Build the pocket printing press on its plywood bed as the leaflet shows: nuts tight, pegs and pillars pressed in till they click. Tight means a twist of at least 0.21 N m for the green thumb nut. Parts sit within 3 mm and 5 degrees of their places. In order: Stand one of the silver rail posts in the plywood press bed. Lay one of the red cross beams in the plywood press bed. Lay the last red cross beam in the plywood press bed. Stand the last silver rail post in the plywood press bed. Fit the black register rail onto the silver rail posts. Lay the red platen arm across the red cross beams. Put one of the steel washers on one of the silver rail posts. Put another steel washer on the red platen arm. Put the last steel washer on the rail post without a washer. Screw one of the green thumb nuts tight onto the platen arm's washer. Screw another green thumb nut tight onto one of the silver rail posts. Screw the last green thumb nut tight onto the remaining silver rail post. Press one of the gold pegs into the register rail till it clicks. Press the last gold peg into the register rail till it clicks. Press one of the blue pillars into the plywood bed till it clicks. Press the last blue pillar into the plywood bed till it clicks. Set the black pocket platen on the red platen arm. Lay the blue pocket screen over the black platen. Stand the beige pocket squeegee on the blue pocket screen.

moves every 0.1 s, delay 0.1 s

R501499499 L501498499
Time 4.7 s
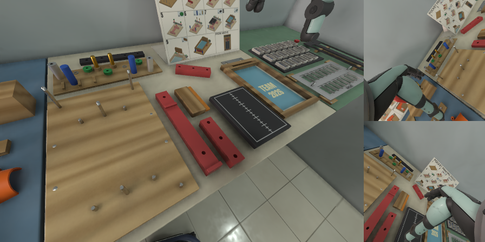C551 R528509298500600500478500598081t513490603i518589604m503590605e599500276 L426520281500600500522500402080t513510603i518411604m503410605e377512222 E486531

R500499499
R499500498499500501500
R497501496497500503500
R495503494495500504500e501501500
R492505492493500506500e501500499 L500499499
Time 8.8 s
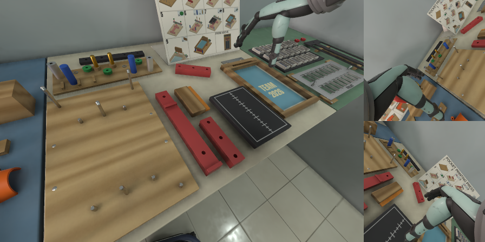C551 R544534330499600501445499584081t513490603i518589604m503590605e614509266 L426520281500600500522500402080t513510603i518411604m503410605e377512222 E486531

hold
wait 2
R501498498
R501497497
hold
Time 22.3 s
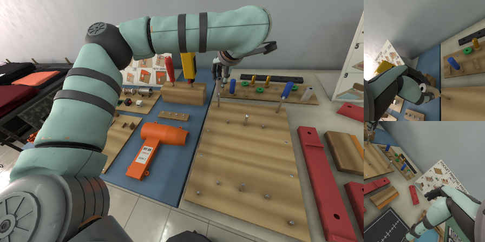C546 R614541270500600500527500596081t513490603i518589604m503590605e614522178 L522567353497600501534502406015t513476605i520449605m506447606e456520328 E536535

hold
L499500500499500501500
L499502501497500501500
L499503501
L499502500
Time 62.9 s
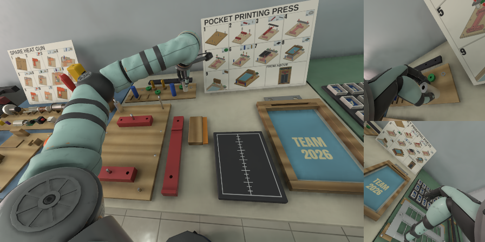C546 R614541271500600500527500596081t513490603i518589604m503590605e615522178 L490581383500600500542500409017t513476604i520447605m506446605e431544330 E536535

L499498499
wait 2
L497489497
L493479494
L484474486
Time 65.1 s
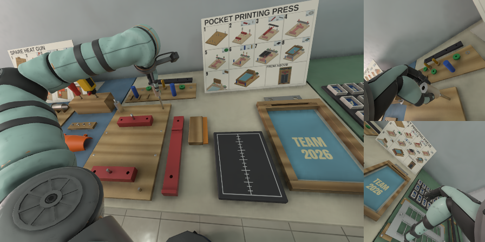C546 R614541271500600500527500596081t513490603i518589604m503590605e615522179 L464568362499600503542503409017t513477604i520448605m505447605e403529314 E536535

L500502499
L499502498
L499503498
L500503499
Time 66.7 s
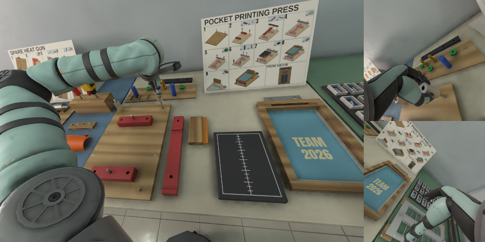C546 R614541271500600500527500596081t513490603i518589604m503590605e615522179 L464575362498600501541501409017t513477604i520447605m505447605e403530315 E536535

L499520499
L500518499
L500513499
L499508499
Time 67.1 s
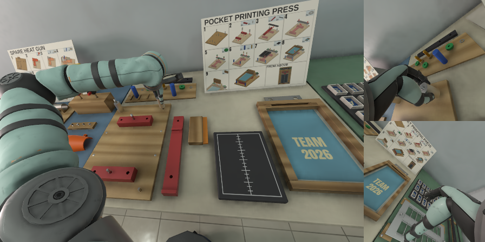C546 R614541271500600500527500596081t513490603i518589604m503590605e615522179 L464584362498600501542501409017t513477604i520447605m505447605e403533316 E536535

hold
L500499498
hold
hold
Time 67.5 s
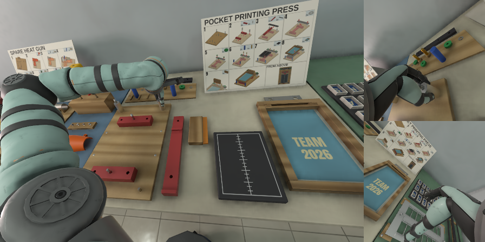C546 R614541271500600500527500596081t513490603i518589604m503590605e615522179 L464587362498600501542501409017t513477604i520447605m505447605e403534316 E536535

Lt500494499i500503499m500503499
Lt500498500i500501500m500501500
Lt500501500i500499500m500499500
Lt500501500i500499500m500499500
Lt500502500i500498500m500498500
Lt500502500i500497500m500498500
Lt500506500i500493500m500494500
Li500493500m500493500
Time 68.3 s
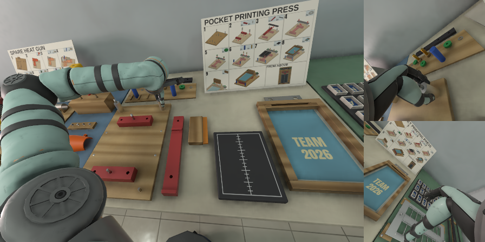C546 R614542271500600500527500596081t513490603i518589604m503590605e615522179 L464587362498600501541501409022t512479604i520445605m505444605e403534316 E536535

hold
Li500497500
hold
hold
L499497499
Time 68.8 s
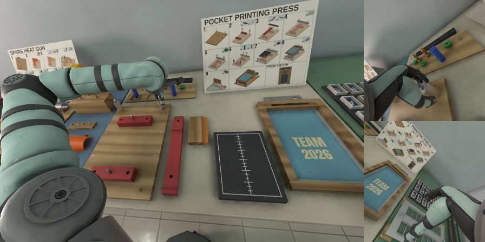C546 R614541271500600500527500596081t513490603i518589604m503590605e615522179 L464587362498600501541501409034t512484604i520437605m505437605e403534316 E536535

L499488499
L500477500
L500469501
L500467505500502500500t500503500i500498500m500498500
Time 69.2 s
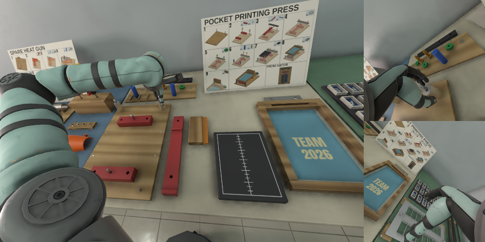C546 R614541271500600500527500596081t513490603i518589604m503590605e615522179 L464582362498600500541501409034t512484604i520437605m505437605e403532315 E536535

L500473519500506500500t500504500i500497500m500497500
L501482534500510499500
L502492544500512499500
L503500549500514500500
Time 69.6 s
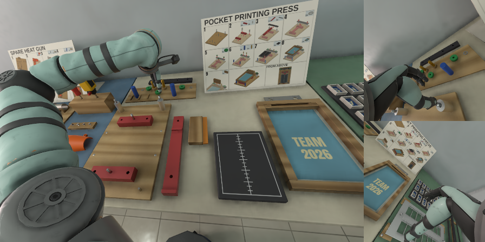C546 R614541271500600500527500596081t513490603i518589604m503590605e615522179 L464572368499600500536501407039t512487604i520435605m505435605e404531316 E536535

L502504550501515500500
L502505549502515499500
L502506548502514499500
L502507548501514500500
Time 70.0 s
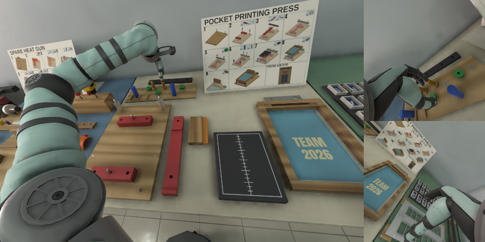C546 R614541271500600500527500596081t513490603i518589604m503590605e615522178 L466572392499600499513499401041t512488604i520434605m505434605e411538322 E536535

L503508549501514500500
L503510547502514499500
L502518537502511500500
L501526524502507500500
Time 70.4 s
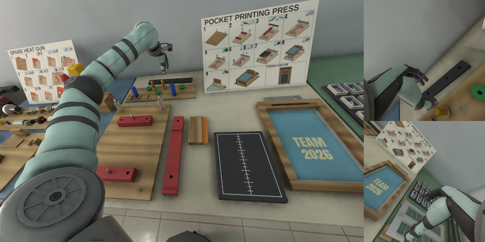C546 R614541271500600500527500596081t513490603i518589604m503590605e615522178 L467576414500600498491498400041t512488604i520434605m505434605e425545329 E536535

L500527512502504500500
L499524503
L499515499
L499507498
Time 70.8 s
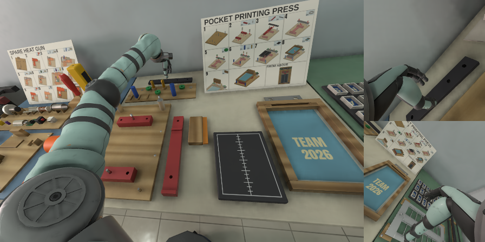C546 R614541271500600500527500596081t513490603i518589604m503590605e615522178 L467587421500600499484499401041t512488604i520434605m505434605e432551331 E536535

hold
hold
L500499498
hold
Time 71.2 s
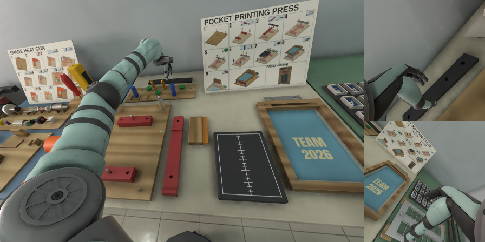C546 R614541271500600500527500596081t513490603i518589604m503590605e615522178 L467590421500600500484500401041t512488604i520434605m505434605e432552331 E536535

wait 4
L500498498
hold
L500498498
hold
hold
L500504499
L499511499
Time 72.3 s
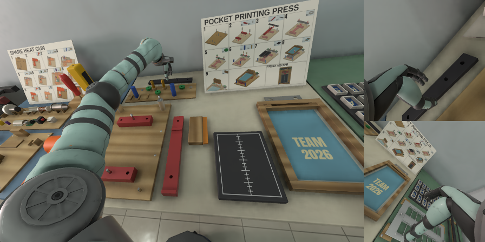C546 R614541271500600500527500596081t513490603i518589604m503590605e615522178 L467590421500600500484500401041t512488604i520434605m505434605e432552331 E536535

L499514499
L500513499
L500507498
L500501498
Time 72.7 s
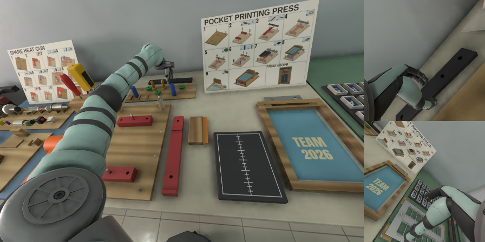C546 R614541271500600500527500596081t513490603i518589604m503590605e615522178 L467596421500600500484500401041t512488604i520434605m505434605e432555330 E536535

hold
Lt500496500i500503500m500503500
Lt500494500i500505500m500505500
Li500505500m500505500
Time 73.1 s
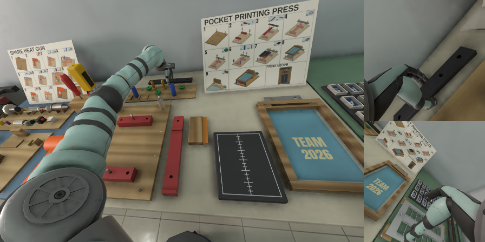C546 R614541271500600500527500596081t513490603i518589604m503590605e615522178 L467597421500600500484500401040t512487604i520434605m505435605e432555331 E536535

Lt500495500i500505500m500505500
Lt500501500i500505500m500505500
Lt501498500i500502500m500501500
Lt501490498i499504499m500504498
Lt502482496i499506498m500506498
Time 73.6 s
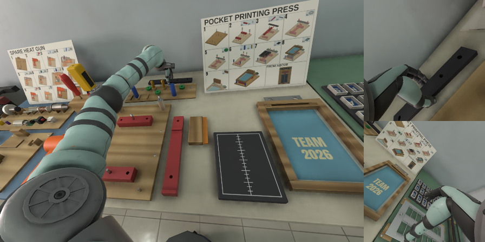C546 R614541271500600500527500596081t513490603i518589604m503590605e615522178 L467597421500600500484500401030t513483604i520440605m505440605e432555331 E536535

L499497498t502481495i499508498m500507497
L499491498i499509498m500508497
L500485498m500509497
L500481498t501483496
L500481498
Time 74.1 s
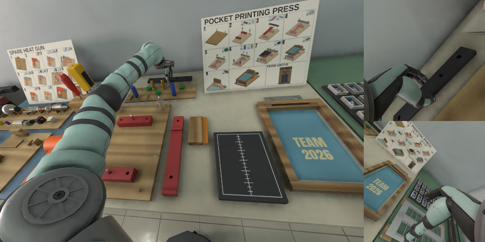C546 R614541271500600500527500596081t513490603i518589604m503590605e615522178 L467594421500600499484499401029t513481604i520440605m506440605e432554330 E536535

L500486498
L500492498
hold
hold
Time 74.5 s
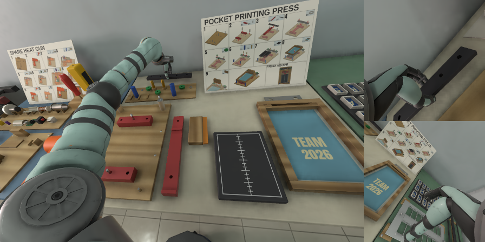C546 R614541271500600500527500596081t513490603i518589604m503590605e615522178 L467590421500600500484500401029t513482604i520440605m506440605e432552331 E536535

hold
L499485498
L499474497
L500467495
L500466490
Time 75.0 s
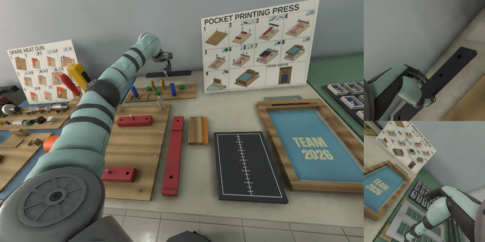C546 R614541271500600500527500596081t513490603i518589604m503590605e615522178 L467586421500600500484500401029t513482604i520440605m506440605e432550330 E536535

L499471477e478488493
L497480463e462489487
L496489453e458488483
L498492449
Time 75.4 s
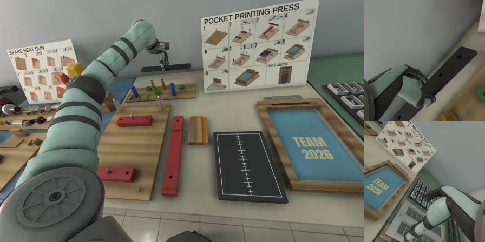C546 R614541271500600500527500596081t513490603i518589604m503590605e615522178 L467573412500600500485500401029t513482604i520440605m506440605e422544327 E536535

L506495449
L516495452
L527494459
L534494467
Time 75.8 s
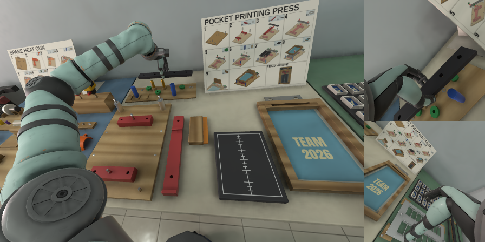C546 R614541271500600500527500596081t513490603i518589604m503590605e615522178 L470572391500600501485501401029t513482604i520440605m506440605e408538320 E536535

L532494476499500500500
L526495484
L514496492
hold
